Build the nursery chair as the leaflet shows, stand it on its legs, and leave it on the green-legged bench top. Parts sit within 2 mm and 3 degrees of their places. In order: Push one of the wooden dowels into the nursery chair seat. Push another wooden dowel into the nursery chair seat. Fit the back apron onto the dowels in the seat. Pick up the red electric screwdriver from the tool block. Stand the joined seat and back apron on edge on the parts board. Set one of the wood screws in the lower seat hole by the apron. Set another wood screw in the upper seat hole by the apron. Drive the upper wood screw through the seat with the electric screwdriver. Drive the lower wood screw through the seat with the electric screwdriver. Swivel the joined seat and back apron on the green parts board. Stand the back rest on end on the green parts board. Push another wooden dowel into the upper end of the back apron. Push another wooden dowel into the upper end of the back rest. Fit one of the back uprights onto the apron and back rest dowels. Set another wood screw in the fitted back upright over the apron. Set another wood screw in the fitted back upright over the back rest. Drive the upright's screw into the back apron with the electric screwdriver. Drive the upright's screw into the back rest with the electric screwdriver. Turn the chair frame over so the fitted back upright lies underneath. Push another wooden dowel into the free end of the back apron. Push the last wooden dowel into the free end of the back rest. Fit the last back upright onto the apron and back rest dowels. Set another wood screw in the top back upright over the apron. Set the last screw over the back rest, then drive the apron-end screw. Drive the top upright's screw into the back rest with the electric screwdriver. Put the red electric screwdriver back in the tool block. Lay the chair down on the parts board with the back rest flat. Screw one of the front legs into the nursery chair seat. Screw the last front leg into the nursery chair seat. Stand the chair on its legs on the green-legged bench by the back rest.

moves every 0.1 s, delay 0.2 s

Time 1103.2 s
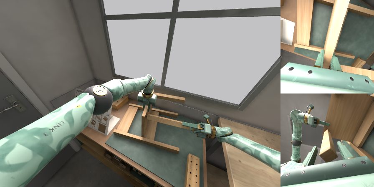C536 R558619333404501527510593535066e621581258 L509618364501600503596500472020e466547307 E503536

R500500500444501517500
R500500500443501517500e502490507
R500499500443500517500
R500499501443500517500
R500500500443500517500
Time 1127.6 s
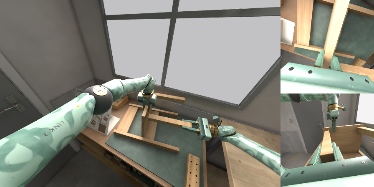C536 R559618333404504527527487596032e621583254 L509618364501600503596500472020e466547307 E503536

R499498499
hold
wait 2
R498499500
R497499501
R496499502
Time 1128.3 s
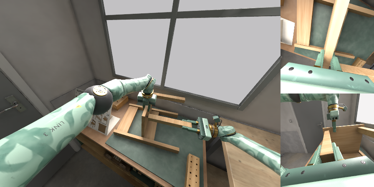C536 R559617333404504527527487596032e621583254 L509618364501600503596500472020e466547307 E503536

R496499502
R496499501
R495499501
hold
hold
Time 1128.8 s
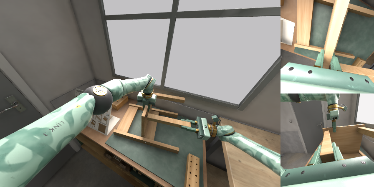C536 R558617334404504527527488596032e621584254 L509618365501600503596500472020e466547307 E503536

R496499501499500501500
R497499501497500502500
R497499501492500504500
R497499502485500505500
R497499502480500507500
R497499502477500508500
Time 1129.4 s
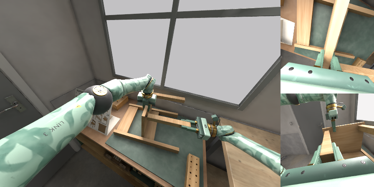C536 R558618334404504527527497596032e621584255 L509618365501600503596500472020e466547307 E503536

R497499502476500508500
R497499502475500508500
R497500502475500509500
R497500502475500509500
R497499502475500508500
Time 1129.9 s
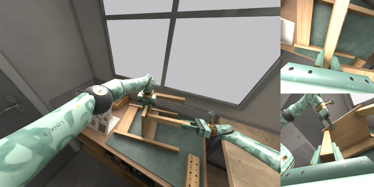C536 R558618334403503526525540588032e621582257 L509618365501600503596500472020e466547307 E503536

R497499502475501508500
R497500502475501508500
R497500502475500509500
R497500502475500509500e498496506
R497500502474501509500
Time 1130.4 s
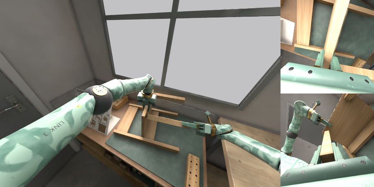C536 R558618335403502525517577562032e620581259 L509618365501600503596500472020e466547307 E503536

R497500502471501510500
R497501502466501511500
R497501502463500512500
R497501501460500513500
R497501501459501513500
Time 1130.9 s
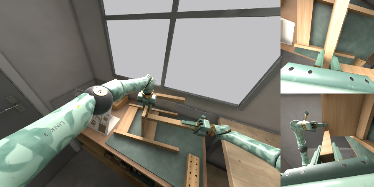C536 R558620335403500524504599513032e620580261 L509619365501600503596500472020e466548307 E503536

R497501500459501513500
R497501500459501513500
R497501500459500513500
R497500500459500513500e501494504
R496500500459500513500
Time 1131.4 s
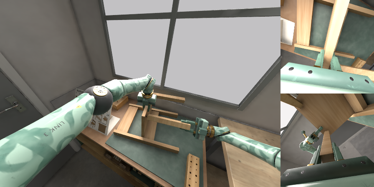C536 R558621335403498525484581443032e619579263 L509619365501600503596500472020e466548307 E503536

R496499500459500513500
R496499499459501513500
R496499499459501513500
R496499499459500513500
R497498500459500513500
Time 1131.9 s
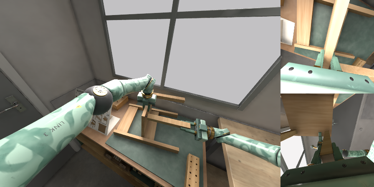C536 R558621334404497527473517405032e620576264 L509619365501600503596500472020e466548307 E503536

R496498499459500513500e503490503
R496497499459500513500e503489504
R496497499459500513500
R496496500460500513500
R496497500459500513500
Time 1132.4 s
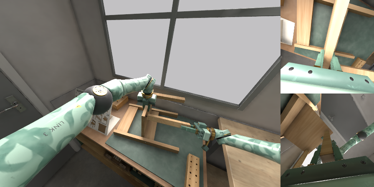C536 R557621332404498529477444421032e622572265 L509618365501600503596500472020e466547307 E503536

R497496501459500513500
R496496501459500513500
R496496501460501513500
R496496501460501513500e499489507
R497496502462500513500
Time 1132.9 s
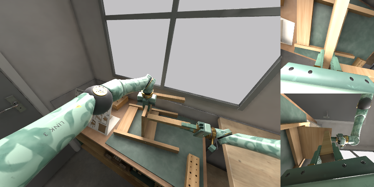C536 R557619332405501530493402481032e623567267 L509618365501600503596500472020e466548307 E503536

R497496503465500512500
R497497503472501510500
R497497502478501508500
R498497502486501505500
R499497501492501503500
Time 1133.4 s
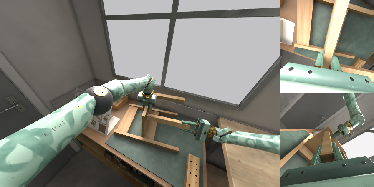C536 R557619332404502529510409540032e622563270 L509619365501600503596500472020e466548307 E503536

R501498501
R503499500499501502500
hold
hold
hold
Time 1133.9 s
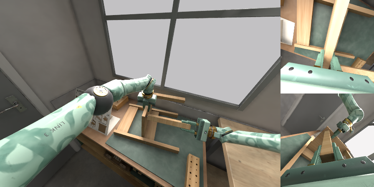C536 R558619332404503529513414550032e623562270 L509619364501600503596500472020e467548306 E503536

R501498500
R499499501500501500540
R499499501500501501540
R499500500500501501538
hold
hold
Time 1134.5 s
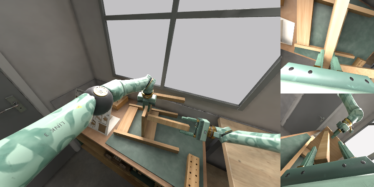C536 R557618332404503530513415550072e623562270 L509619365501600503596500472020e466548307 E503536

hold
hold
R501503501501499502500
R501507502501498504500
R500509502501498504500
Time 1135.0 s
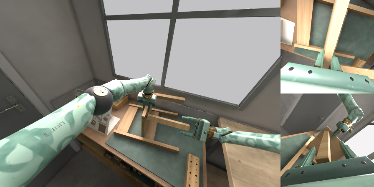C536 R557618332405502530514415550079e623562270 L509619365501600503596500472020e466548307 E503536

R500508502505499503500
R500505502524500496500
R500502500544502488500
R501500499554503484500
R501500499556503483500
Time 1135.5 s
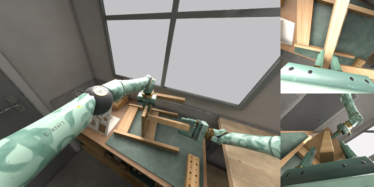C536 R557622333404495527513405529079e618569272 L509619365501600503596500472020e466548307 E503536

R500500500556503482500e502506494
R500500500556503483500
R500499500557503483500
R500500500557503483500
R500500500556503483500
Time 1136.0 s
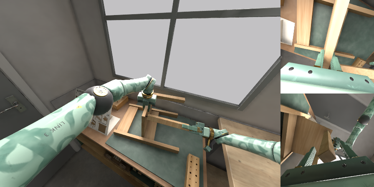C536 R558622333404495527485426434079e619573268 L509619365501600503596500472020e466548307 E503536

R500500499556503483500
R500500499556503483500e501505495
R500500500557503483500
R500500500557503483500
R500500499556503484500
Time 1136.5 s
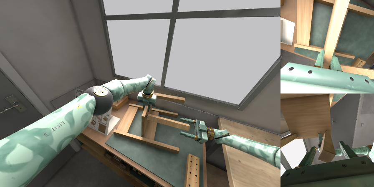C536 R558622333404496526473524407079e620577264 L509619365501600503596500472020e466548307 E503536

R500500499556503484500
R500500500557503483500
R500500500556503483500
R500500500556503483500e499506496
R500500500557503483500
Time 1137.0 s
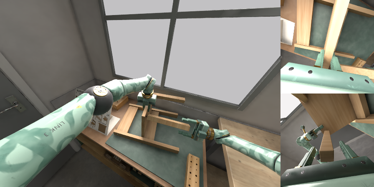C536 R558622333404496527490597477079e619581261 L509619365501600503596500472020e466548307 E503536

R500499500557503483500
R500500499556503484500
R500500499552502485460
R500500500534501490460
R500500500513501496460
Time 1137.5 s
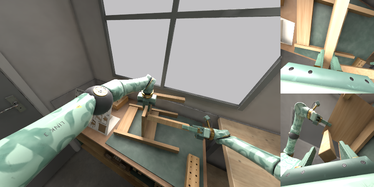C536 R558622333404496527517569570077e618585258 L509619365501600503596500472020e466548307 E503536

R500500500502501500462
R500500500500500500500
hold
R500499500
R500497499499500499500
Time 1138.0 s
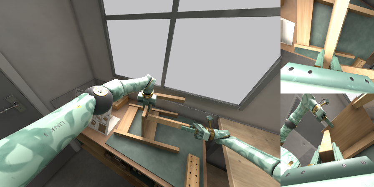C536 R558622333404496527521552583032e618587257 L509619365501600503596500472020e466548307 E503536

R500494500499500498500
R500493500499500497500
R500493500495500498500
R500496500477500505500
R500498500457500512500e504490506
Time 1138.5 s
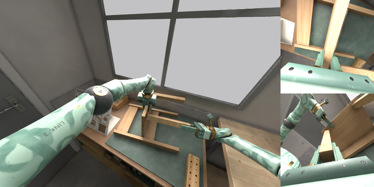C536 R558620333404500527523553582032e619585256 L509619365501600503596500472020e466548307 E503536

R500499500446500516500
R500499500443500517500
R500500500443500517500
R500499500443500516500
R500499500443500516500e503489507
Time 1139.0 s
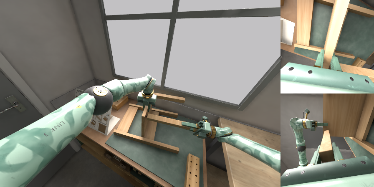C536 R558619333404501527505599515032e621580258 L509619365501600503596500472020e466548307 E503536

R500500500443500516500
R500500501444500516500
R500500500443500516500
R500500500443500516500
R500500500443499516500
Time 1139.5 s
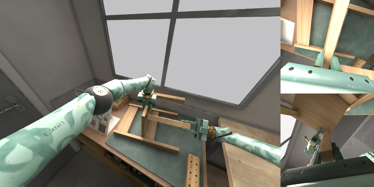C536 R558619333404500527479561424032e622576261 L509619365501600503596500472020e466548307 E503536

R500500500443499516500e500489509
R500500500443499516500
R500500500444499516500
R500500499443499516500
R500500499443499517500
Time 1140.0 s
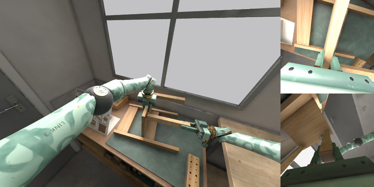C536 R558619334404500528475460412032e622572264 L509619365501600503596500472020e466548307 E503536

R500500499443499517500e499489510
R500499499444499517500
R500499500444499517500
R500499500444499517500
R500499500447499517540
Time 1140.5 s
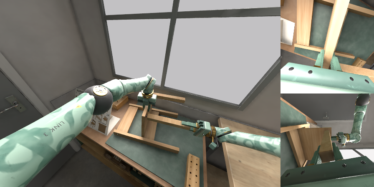C536 R558619333404501528497400492032e622567268 L509618364501600503596500472020e466547307 E503536

R499499499466499511500
hold
R500499499498500501500
R500500500500500500500
R500500500
